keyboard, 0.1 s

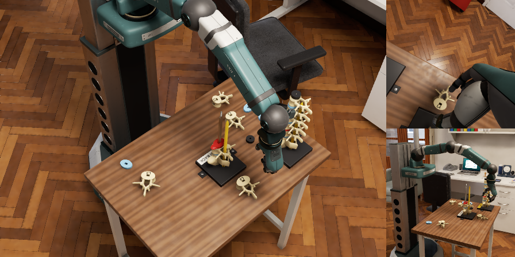R 215 1258 892, -28 80 54, 36 61 -71, 34, tips 15 13 124, 15 81 125, 6 44 74. Base. Camera 2183, 0 78 63, 100 0 0

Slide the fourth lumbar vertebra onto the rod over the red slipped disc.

> f6 x1
